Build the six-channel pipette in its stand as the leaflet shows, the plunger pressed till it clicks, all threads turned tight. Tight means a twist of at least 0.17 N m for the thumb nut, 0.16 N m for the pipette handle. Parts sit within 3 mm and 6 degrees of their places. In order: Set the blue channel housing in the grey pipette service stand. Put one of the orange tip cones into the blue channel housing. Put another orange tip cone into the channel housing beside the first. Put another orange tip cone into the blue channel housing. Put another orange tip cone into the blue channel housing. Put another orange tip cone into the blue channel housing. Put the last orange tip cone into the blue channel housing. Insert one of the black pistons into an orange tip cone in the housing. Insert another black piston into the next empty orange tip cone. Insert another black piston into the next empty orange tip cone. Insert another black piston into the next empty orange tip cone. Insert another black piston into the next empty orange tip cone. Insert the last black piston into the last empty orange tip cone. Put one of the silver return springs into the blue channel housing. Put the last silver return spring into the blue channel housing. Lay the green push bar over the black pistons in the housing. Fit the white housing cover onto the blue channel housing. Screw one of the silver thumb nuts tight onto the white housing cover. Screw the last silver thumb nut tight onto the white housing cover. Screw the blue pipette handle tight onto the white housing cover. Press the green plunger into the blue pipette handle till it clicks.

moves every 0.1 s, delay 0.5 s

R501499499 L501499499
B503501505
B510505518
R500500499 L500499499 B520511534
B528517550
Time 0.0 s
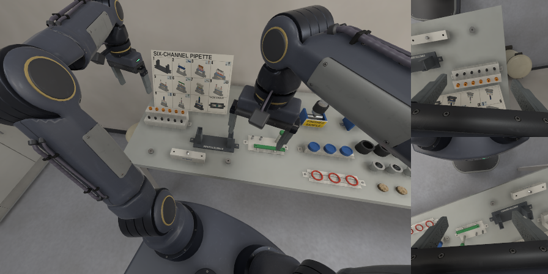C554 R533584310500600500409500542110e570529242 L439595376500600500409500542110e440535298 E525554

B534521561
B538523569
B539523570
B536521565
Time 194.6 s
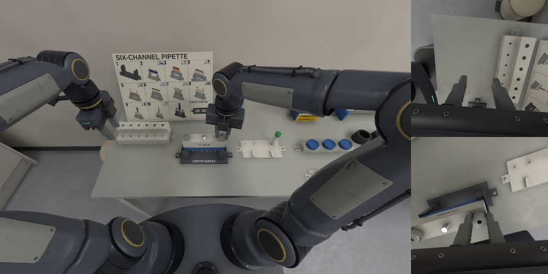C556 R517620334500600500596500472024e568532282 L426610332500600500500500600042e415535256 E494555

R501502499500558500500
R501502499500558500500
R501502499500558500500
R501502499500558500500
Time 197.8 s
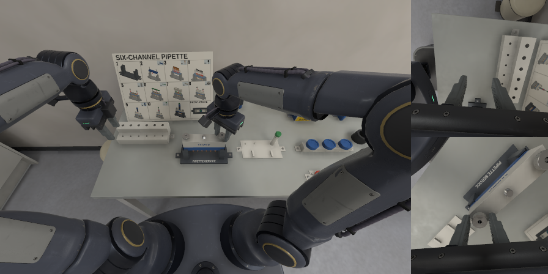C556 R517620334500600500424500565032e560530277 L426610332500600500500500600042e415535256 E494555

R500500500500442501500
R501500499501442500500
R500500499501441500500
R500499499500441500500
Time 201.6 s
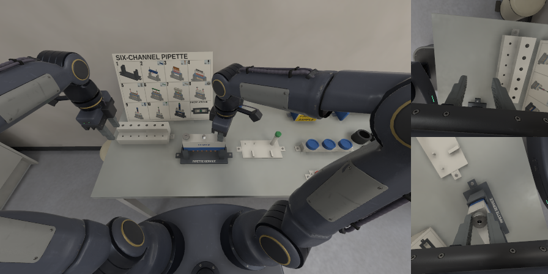C556 R517620334500600500455500411024e564531279 L426610332500600500500500600042e415535256 E494555

R501500499499558500500
R501500499500558500500
R501500499500558500500
R501500499500559500500
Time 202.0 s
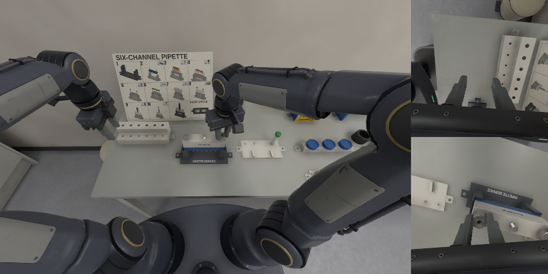C556 R517620334500600500403500475023e562530278 L426610332500600500500500600042e415535256 E494555

R501500499500559500500
R501500499500559500500
R501500499500559500500
R501500499499554500510e488499495
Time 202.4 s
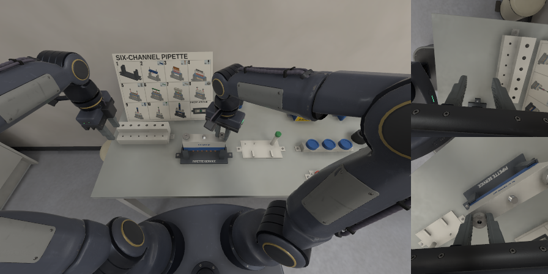C556 R517621334500600500417500556023e560530277 L426610332500600500500500600042e415535256 E494555

R501500499499535500500
R501500499500515500500
hold
R500500499500496500500
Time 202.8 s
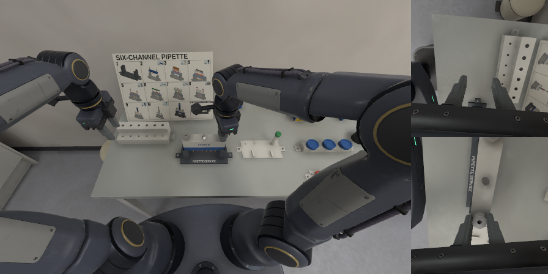C556 R517621334500600500488500599023e557529275 L426610332500600500500500600042e415535256 E494555

R500499499500476500500
R501498499500455500500
R501498499500444500500
R500499499500440500500
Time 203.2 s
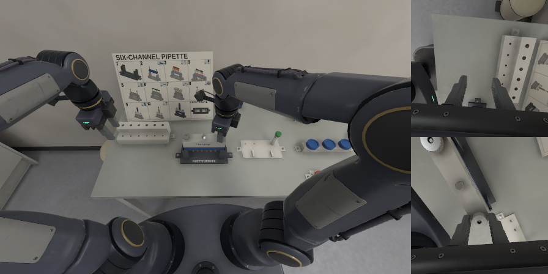C556 R517621334500600500540501592033e554529273 L426610332500600500500500600042e415535256 E494555

R500500499500441500500
R501500499500442501500
R501499499500441501500
R501499499500441500500
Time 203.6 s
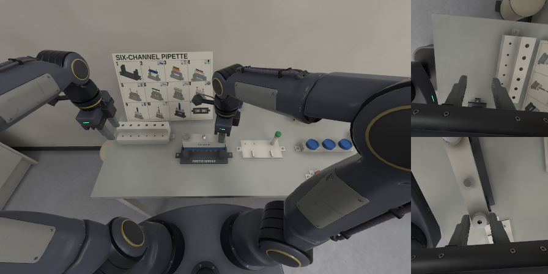C556 R517620334500600499509501600033e556529274 L426610332500600500500500600042e415535256 E494555

R500499499500441500500
R500500500500442500500
R500500500500441501500
R500500499500441501500
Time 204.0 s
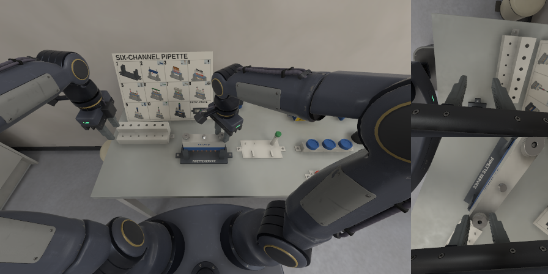C556 R517620334500600499431501573033e559529276 L426610332500600500500500600042e415535256 E494555

R501499499500440500500
R501499499501440500500
R500499499500442501500
R500500499500442500500
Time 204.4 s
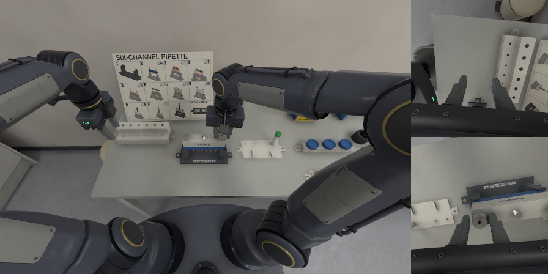C556 R517620334500600499400500507033e561530278 L426610332500600500500500600042e415535256 E494555

R501500499500441500500
R501500499500441500500
R501499499500442501500
R500499499501442501500e502500501
